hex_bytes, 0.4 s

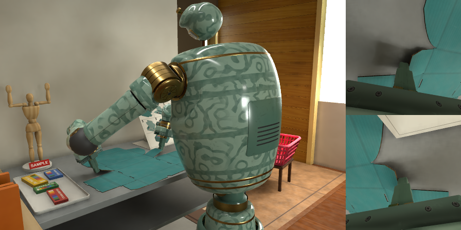R -75 464 1495, -23 94 -25, 65 34 68, 0. L -353 465 1206, 23 94 25, 65 -34 68, 0. Base. Camera 1209, 0 18 98, 100 2 0

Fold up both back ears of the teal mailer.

80B674727AF48027FAFF88019847295007F07F4FF8800800800
